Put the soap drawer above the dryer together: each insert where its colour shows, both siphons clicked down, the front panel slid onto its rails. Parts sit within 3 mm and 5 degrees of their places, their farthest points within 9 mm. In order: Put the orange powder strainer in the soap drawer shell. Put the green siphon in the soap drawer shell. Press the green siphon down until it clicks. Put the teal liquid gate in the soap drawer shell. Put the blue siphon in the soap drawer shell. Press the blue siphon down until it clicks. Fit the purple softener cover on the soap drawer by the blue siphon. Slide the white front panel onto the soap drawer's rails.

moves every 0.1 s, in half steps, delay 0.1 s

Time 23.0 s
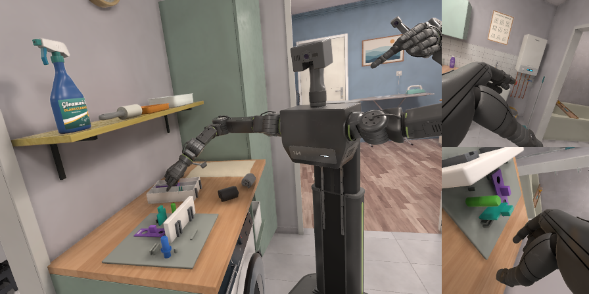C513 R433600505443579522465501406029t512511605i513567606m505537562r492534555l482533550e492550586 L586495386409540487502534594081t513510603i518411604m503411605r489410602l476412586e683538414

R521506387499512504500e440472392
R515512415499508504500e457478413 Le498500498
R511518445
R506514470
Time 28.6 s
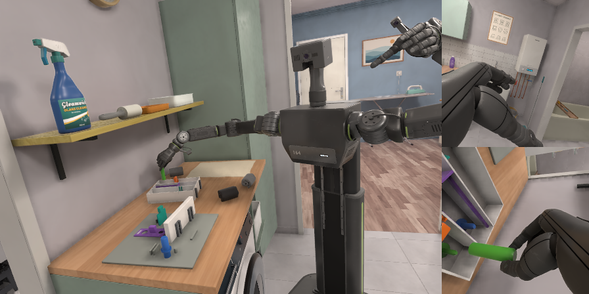C513 R407599575441578521465499406008t512523605i513549606m505537556r492535551l482534546e511560605 L586495386409540487502534594081t513510603i518411604m503411605r489410602l476412586e682538414

hold
hold
hold
hold
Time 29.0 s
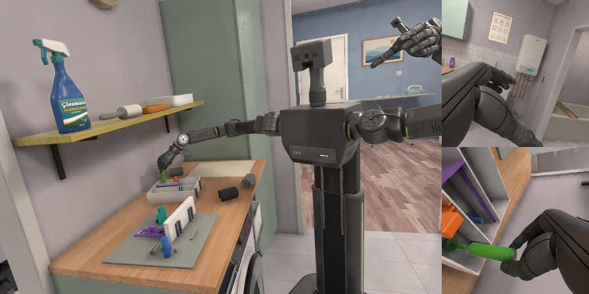C513 R406601576441578522465500406008t512523605i513549606m505537556r492535551l482534546e510560604 L586495386409540487502534594081t513510603i518411604m503411605r489410602l476412586e682538414

hold
hold
R503498497
hold
R503498497
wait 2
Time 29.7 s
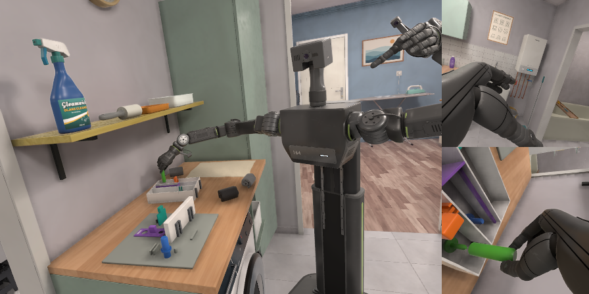C513 R406601576441578522465500406008t512523605i513549606m505537556r492535551l482534546e510560604 L587495386409540487502534594081t513510603i518411604m503411605r489410602l476412586e682538414

R500506500500500498500
R498514502
R498526502
R498534502
R500542500
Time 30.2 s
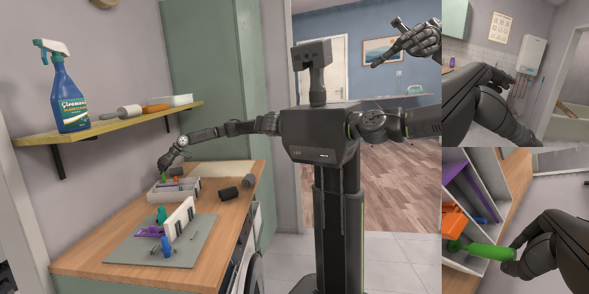C513 R406605576442578522465500406008t512523605i513549606m505537556r492535551l482534546e510560604 L586495386409540487502534594081t513510603i518411604m503411605r489410602l476412586e682538414

R502544500
R502540500
R502532502
R502520502
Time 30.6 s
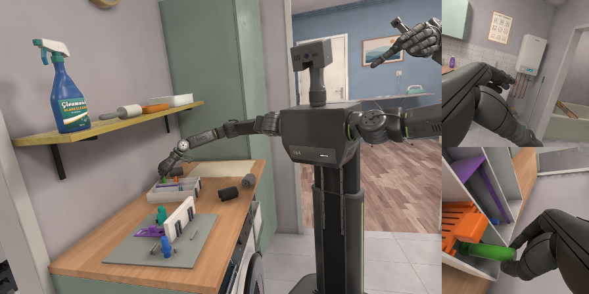C513 R406611576441578522465500406008t512523605i513549606m505537556r492535551l482534546e508560603 L586495386409540487502534594081t513510603i518411604m503411605r489410602l476412586e682538414

hold
hold
hold
hold
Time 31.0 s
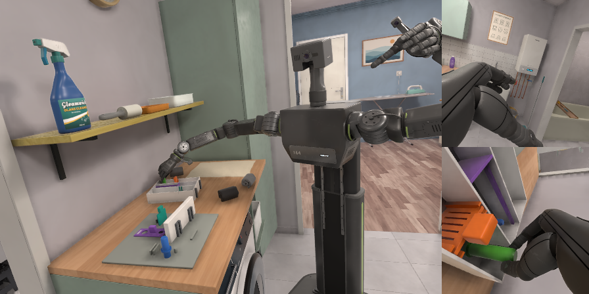C513 R406612576441578522465500406008t512523605i513549606m505537556r492535551l482534546e508560603 L587495386409540487502534594081t513510603i518411604m503411605r489410602l476412586e682538414

hold
R502502500t501504500i501496499
Rt501500500i500499500
Rt500499500i500501500
R502500502t500499500i499502500
R500496502t501498500i500502500
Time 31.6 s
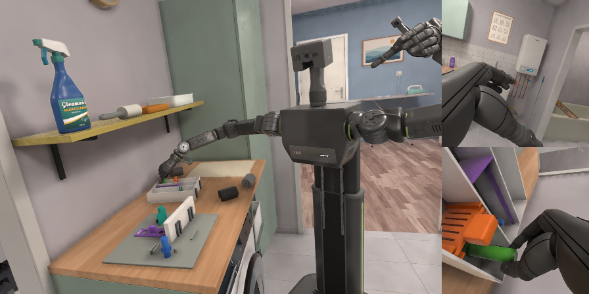C513 R406613576441578522465500406010t511521605i513550607m505537556r492535551l482534546e508560603 L587495386409540487502534594081t513510603i518411604m503411605r489410602l476412586e682538414

R500492500t501497500i500503500
R502478500t501493499i500510499m500500502r500500502l500500501
R502466502502500500500t500496500m500501503l500499502
R509462512509500496500t500499500i499506499m500501503l500499503
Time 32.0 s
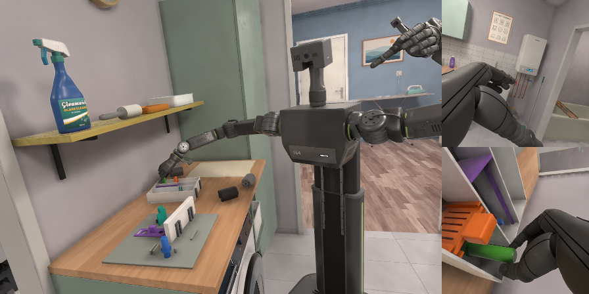C513 R406611576442578522465500406017t512517605i513556606m505537557r492535552l482534546e509560603 L586495386409540487502534594081t513510603i518411604m503411605r489410602l476412586e682538414

R513468522517500494500t500503500m500501503r500500502
R514484528519500492500
R514500526519500494500i500499500r500500502l500500501
R510520518m500500501
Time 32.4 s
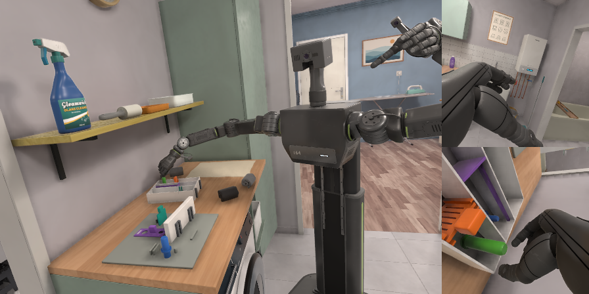C513 R407607579444578528465508407018t512518605i512560605m506538561r492534554l482533549e510559604 L587495386409540487502534594081t513510603i518411604m503411605r489410602l476412586e682538414

R506532509l500500501
R503538505r500499501
R505542505i501499500m500499501e493510495
R503544505
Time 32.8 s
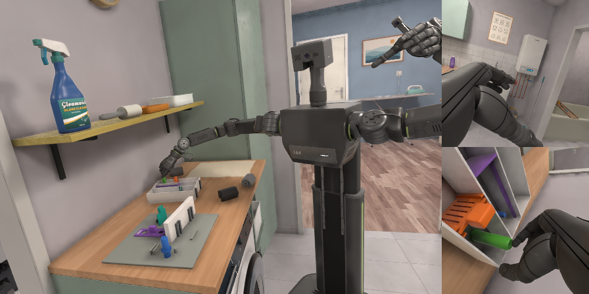C513 R408609580443577530465511407018t512518605i512560605m506537561r492534555l482533550e509559604 L587495385409540487502534594081t513510603i518411604m503411605r489410602l476412586e682538414

R502540508
R500522508
R500500508
R500482508i502500501
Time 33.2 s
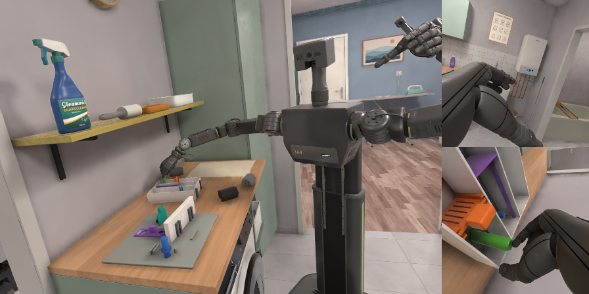C513 R408609580442576530465509407017t512518605i512560605m506537562r492534556l482533550e510560604 L588495385409540487502534594081t513510603i518411604m503411605r489410602l476412586e682538414

R499466506i502499501
R501464504
R502472502i500499500
hold
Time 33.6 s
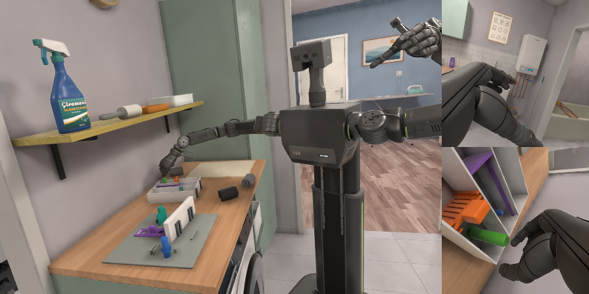C513 R408605581445578531465512407017t512518605i514560606m506537562r492534556l482533550e510559605 L586495386409540487502534594081t513510603i518411604m503411605r489410602l476412586e682538414

hold
hold
hold
hold
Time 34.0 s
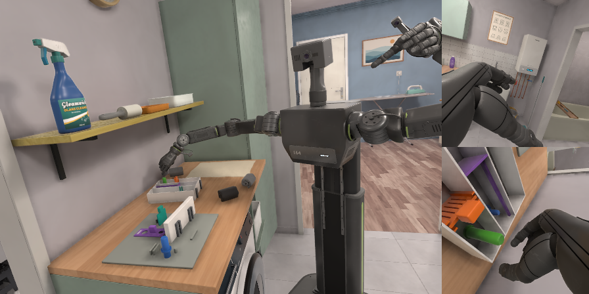C513 R408604581445577531465512407017t512518605i513560606m506537562r492534556l482533550e510559604 L587495386409540487502534594081t513510603i518411604m503411605r489410602l476412586e682538414

hold
R503486495t500495500i499505500
R505476485t500490500i499511500
R510470459498500502500
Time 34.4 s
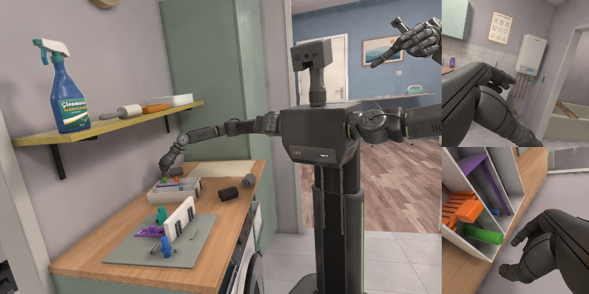C513 R408603580445577531465513407023t512515605i513564606m506537562r492534556l482533550e510559605 L587495386409540487502534594081t513510603i518411604m503411605r489410602l476412586e682538414

R514470430499498504500
R519480400497498507500
R523488378498496509500
R526496365498496511500e483496487
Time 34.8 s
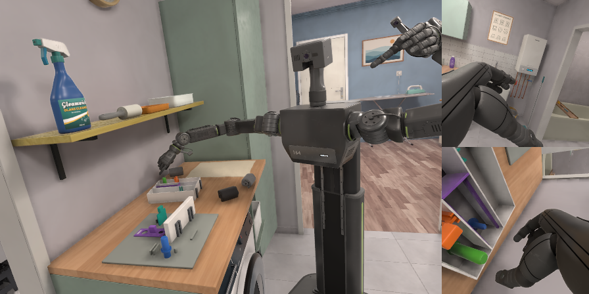C513 R410600567443576530466511407032t512509605i512570606m506537562r492534556l482533550e510558604 L587495386409540487502534594081t513510603i518411604m503411605r489410602l476412586e682538414

R527498359498496511500
R527498357496496511500
R529498357496496509500
R529498357496496509500
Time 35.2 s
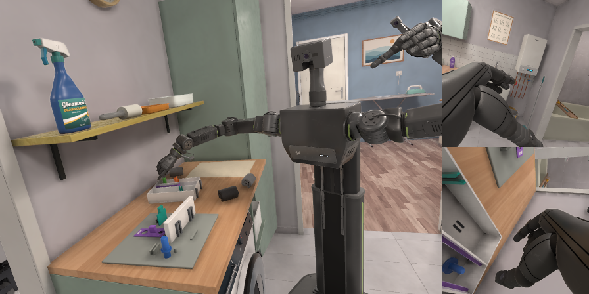C513 R413599546438573529467509406032t512509605i512570606m506537562r492534556l482533550e505556601 L586495386409540487502534594081t513510603i518411604m503411605r489410602l476412586e682538414

R529500357496496509500
R529500357496496511500
R527500359496496511500
R529500359496496511500
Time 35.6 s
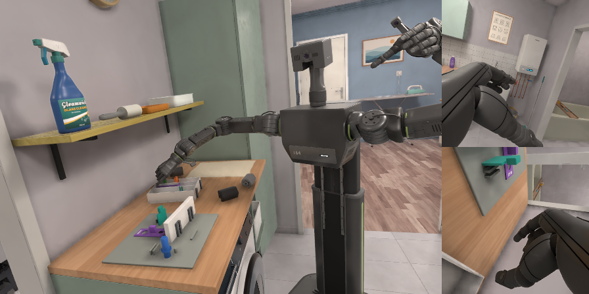C513 R417599524434570527468506405032t512509605i512570606m506537562r492534556l482533550e496552593 L587495386409540487502534594081t513510603i518411604m503411605r489410602l476412586e682538414

R527500359496496509500
R529500359496496509500e441474408
R528500361496496509500e444476400
R526504372496496509500e450480400
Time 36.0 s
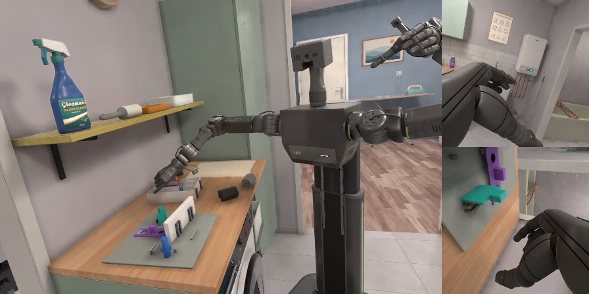C513 R421600502430567525469503405032t512509605i512570606m506537562r492534556l482533550e487549579 L587495386409540487502534594081t513510603i518411604m503411605r489410602l476412586e682538414

R522506385496496509500
R518514414
R514518442499498504500
hold
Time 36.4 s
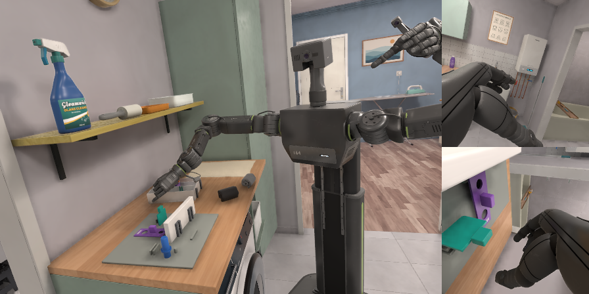C513 R424601486427564523471500404032t512509605i512570606m506537562r492534556l482533550e482547567 L587495385409540487502534594081t513510603i518411604m503411605r489410602l476412586e682538414

R503508487
hold
hold
hold
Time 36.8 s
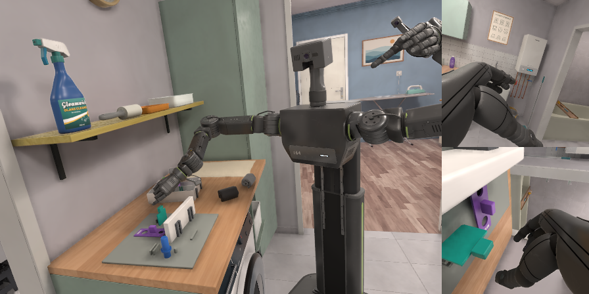C513 R424603484427564522471500404032t512509605i512570606m506537562r492534556l482533550e481548565 L587495386409540487502534594081t513510603i518411604m503411605r489410602l476412586e682538414

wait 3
R501498504
hold
R501498504
R501498504
hold
hold
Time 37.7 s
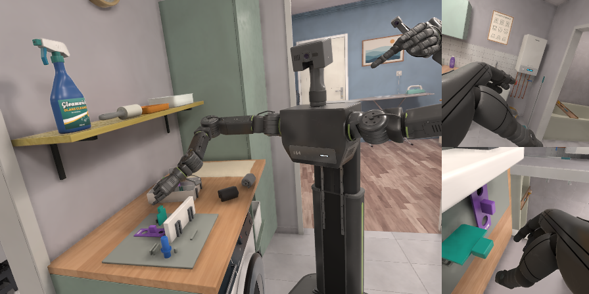C513 R424602485427564522471500404032t512509605i512570606m506537562r492534556l482533550e481548565 L587495386409540487502534594081t513510603i518411604m503411605r489410602l476412586e682538414

hold
R500512502t500505500i500497500
R500528502498498502500
R502542502t500505500
R502548502t500504500i500495500
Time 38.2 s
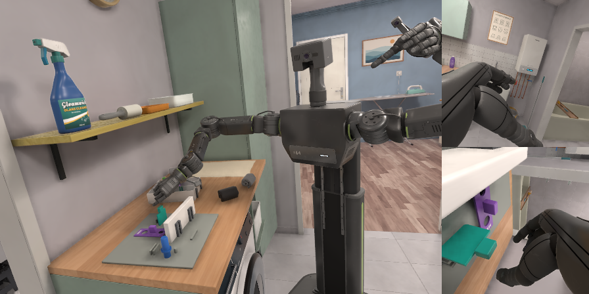C513 R424606485426564522472500404027t512513605i512568606m506537562r492534556l482533550e481549565 L587495386409540487502534594081t513510603i518411604m503411605r489410602l476412586e682538414

R502542502t500504500i500495500
R500534502t500504500i500494500
R502522502t500504500i500493500
Rt500504500i500493500
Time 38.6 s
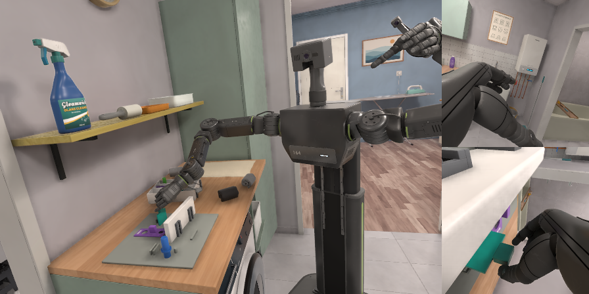C513 R424612485426563521472499404019t512517605i512561606m506537562r492534556l482533550e481552564 L587495386409540487502534594081t513510603i518411604m503411605r489410602l476412586e682538414

Rt500504500i500492500
Rt500505500i501492500
R500500502t500505500i501492500
Rt501504499i501494498
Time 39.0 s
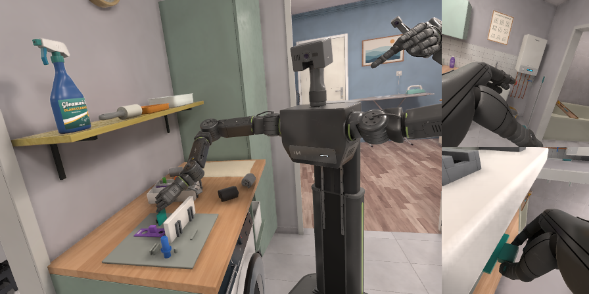C513 R424612485426563521472499404014t512520605i513555607m506537562r492534556l482533550e481552563 L587495386409540487502534594081t513510603i518411604m503411605r489410602l476412586e682538414

Rt501505499i501493498m500500498r500500498l500501498
R500496502m500500497l501500498
R500492502i501495498r500500497
R500480502m500500497l500500498
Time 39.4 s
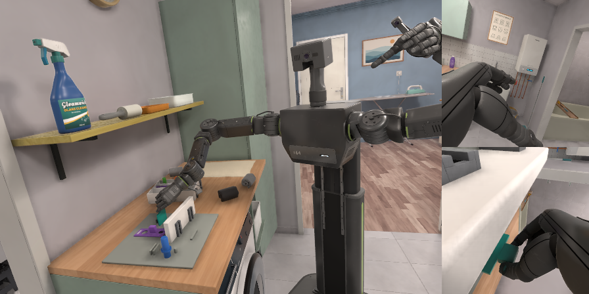C513 R424612485426564521472499404013t513520605i513554606m506537560r492534554l483533548e481552564 L587495385409540487502534594081t513510603i518411604m503411605r489410602l476412586e682538414

R500466502
R504442507
R503420516r499501499l500501499e510472528
R507412541500496500500e523470559
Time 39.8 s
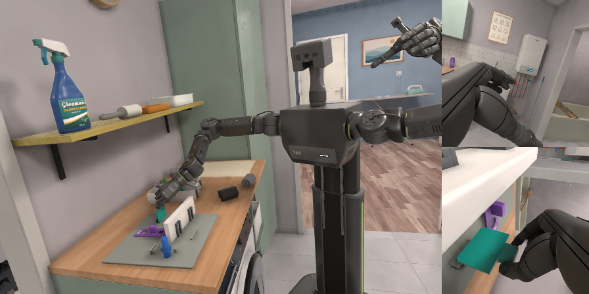C513 R424605485426564521472499404014t513520605i513554605m506537558r492534552l482533547e481549566 L587495385409540487502534594081t513510603i518411604m503411605r489410602l476412586e682538414

R513416569500494500500
R517440601500490500500
R520464623500490500500
R521484637500488500500
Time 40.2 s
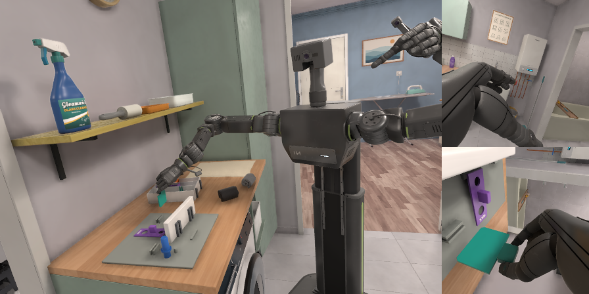C513 R426594498425563518476500403014t513520605i513554605m506537558r491534551l482534546e488548581 L587495386409540488502534594081t513510603i518411604m503411605r489410602l476412586e682538414

R522492642500488498500
R523498644500488498500
R523498644500488500500
R523498644500488500500e616544592
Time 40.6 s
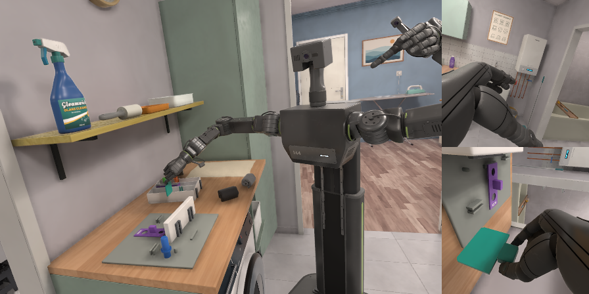C513 R429594519425564513482500402014t513520605i513554605m506537558r491534551l482534546e503556599 L587495386409540488502534594081t513510603i518411604m503411605r489410602l476412586e682538414

R520500643500488500500e613530578
R519510625500488500500e597520559
R516520603
R511530571
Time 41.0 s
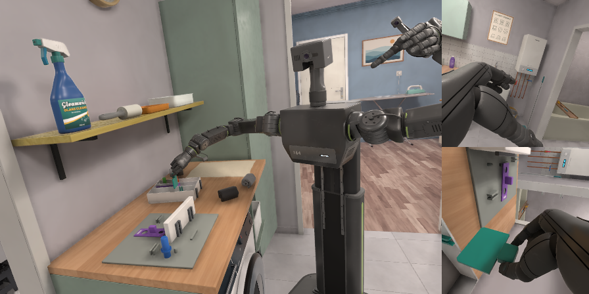C513 R432595539424565508489499401014t513520605i513554605m506537558r491534551l482534546e519560610 L587495386409540487502534594081t513510603i518411604m503411605r489410602l476412586e682538414

R505532542
R502526520502498500500
R502514508
hold
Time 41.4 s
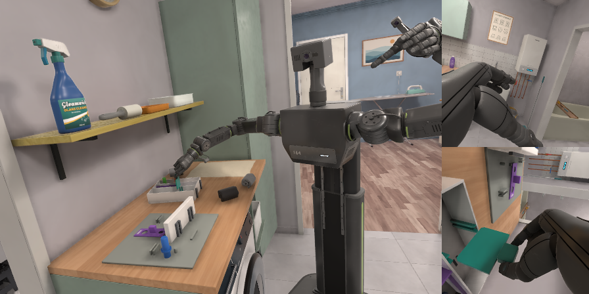C513 R432599544424564508490500400014t513520605i513554605m506537558r491534551l482534546e522559611 L587495386409540487502534594081t513510603i518411604m503411605r489410602l476412586e682538414

hold
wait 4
R502500500
R502500498
hold
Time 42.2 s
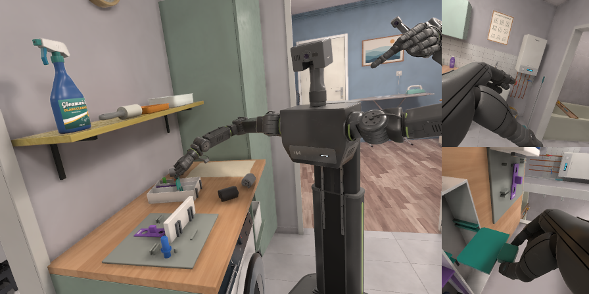C513 R432600544424564508490500400014t513520605i513554605m506537558r491534551l482534546e522559611 L587495386409540487502534594081t513510603i518411604m503411605r489410602l476412586e682538414

hold
hold
hold
R502504502502506500500
R502508502504510501500
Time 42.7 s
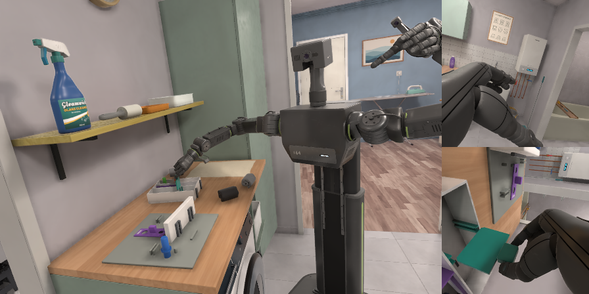C513 R432600544424564508490501401014t513520605i513554605m506537558r491534551l482534546e522559611 L587495386409540487502534594081t513510603i518411604m503411605r489410602l476412586e682538414

R502518502
R502528502
R500540502
R500550502
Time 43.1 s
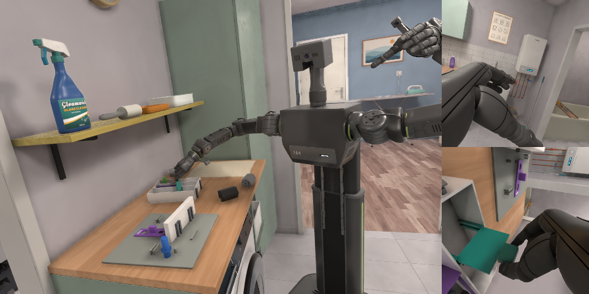C513 R432604544424564512486502401014t513520605i513554605m506537558r491534551l482534546e522561611 L587495386409540487502534594081t513510603i518411604m503411605r489410602l476412586e682538414

R502552500
R502546500
R502538500
R502528500
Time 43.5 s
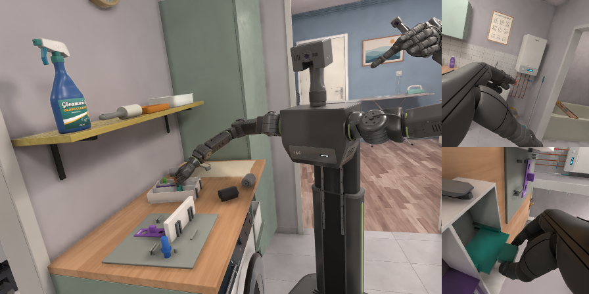C513 R432611544424564512486502401014t513520605i513554605m506537558r491534551l482534546e521562610 L587495386409540487502534594081t513510603i518411604m503411605r489410602l476412586e682538414

R502518500
hold
hold
R502500502
